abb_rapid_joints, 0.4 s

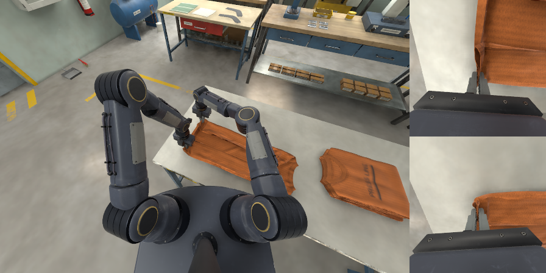R joints -4 92 50 37 -74 78 -115, 632 19 839, -1 -1 -100, -42 -91 1, 5. L joints -14 54 -6 106 -33 27 15, 436 111 839, -1 -1 -100, -42 -91 1, 4. Torso joints 581. Base. Head 0 58. Camera 43 0 1580, 53 0 -85, 0 -100 0
T_ROB_R: MoveAbsJ [-4.1,91.7,49.6,37.1,-73.7,78.3,-115.3], vmax, fine, tool0;
T_ROB_R: g_MoveTo 5.3;
T_ROB_L: MoveAbsJ [-13.7,54.1,-5.9,106.2,-32.6,27.5,15.4], vmax, fine, tool0;
T_ROB_L: g_MoveTo 3.9;
Set_torso [580.7];
Set_base [0.0,0.0,0.0];
Set_head [0.1,58.0];

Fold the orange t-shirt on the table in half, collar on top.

T_ROB_R: MoveAbsJ [-3.5,90.8,49.7,38.5,-73.5,78.0,-114.9], vmax, fine, tool0;
T_ROB_R: g_MoveTo 6.9;
T_ROB_L: MoveAbsJ [-14.8,53.6,-6.2,106.4,-32.5,28.2,16.1], vmax, fine, tool0;
T_ROB_L: g_MoveTo 0.0;
Set_base [0.0,0.1,0.0];
Set_head [0.0,57.9];
